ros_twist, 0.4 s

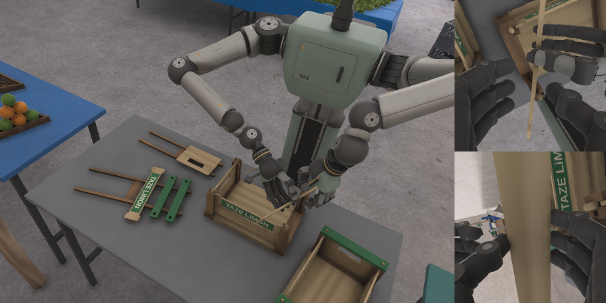R 526 86 1039, 41 82 -40, -18 -36 -92, 35, tips 0 -27 145, 23 25 147, 0 25 146, -23 25 147. L 521 127 1101, -10 -26 -96, -42 -86 28, 30, tips 0 25 144, 23 -23 147, 0 -23 146, -23 -23 147. Base. Camera 1181 180 1827, -65 -32 -69, -49 87 6

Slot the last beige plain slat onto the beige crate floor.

right_twist: {linear: {x: 0.008, y: -0.008, z: -0.003}, angular: {x: 0.00, y: 0.01, z: 0.00}}
right_gripper: {position: 0.020}
right_thumb: {thumb_x: 0.000, thumb_y: 0.000, thumb_z: 0.000}
right_index: {index_x: 0.000, index_y: 0.000, index_z: 0.000}
right_middle: {middle_x: 0.000, middle_y: 0.000, middle_z: 0.000}
right_ring: {ring_x: 0.000, ring_y: 0.000, ring_z: 0.000}
left_twist: {linear: {x: 0.009, y: -0.009, z: -0.003}, angular: {x: 0.00, y: 0.01, z: 0.00}}
left_gripper: {position: 0.030}
left_thumb: {thumb_x: 0.000, thumb_y: 0.000, thumb_z: 0.000}
left_index: {index_x: 0.000, index_y: 0.000, index_z: 0.000}
left_middle: {middle_x: 0.000, middle_y: 0.000, middle_z: 0.000}
left_ring: {ring_x: 0.000, ring_y: 0.000, ring_z: 0.000}
cmd_vel: {linear: {x: 0.001, y: 0.001}, angular: {z: -0.001}}
